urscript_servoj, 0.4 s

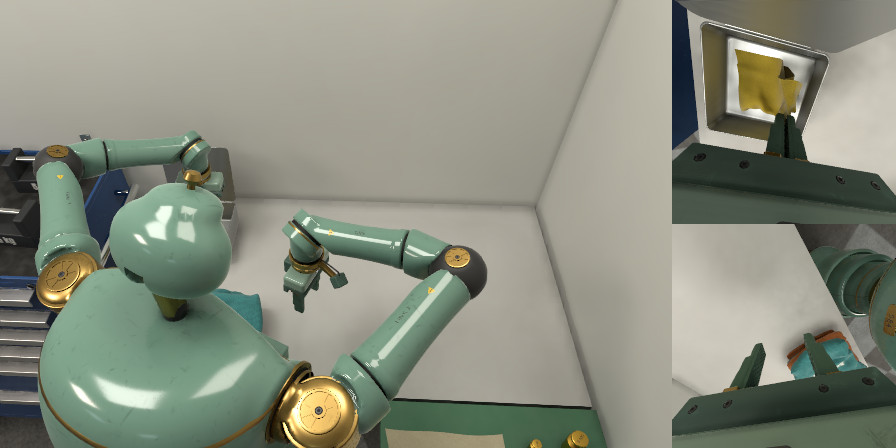R joints 108 21 -99 119 -112 93 -23, 355 -31 202, -1 5 -100, -100 -3 1, 55. L joints 110 57 -118 92 -109 86 -147, 504 371 138, 0 1 -100, 43 -90 -1, 3. Torso joints 326. Base. Camera -177 -402 1131, 59 33 -74, 48 -88 -1
servoj([1.8789, 0.3694, -1.7332, 2.0847, -1.9472, 1.6197, -0.3948]) # right
rq_move(128) # right
servoj([1.9121, 0.9980, -2.0615, 1.6001, -1.9012, 1.5012, -2.5713]) # left
rq_move(249) # left
set_torso([0.326])
set_base([0.000, 0.000, 0.0000])

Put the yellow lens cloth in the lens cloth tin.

servoj([1.8388, 0.9406, -2.0448, 1.5581, -1.8973, 1.4383, -2.5215]) # left
rq_move(255) # left
set_base([0.000, 0.000, 0.0007])
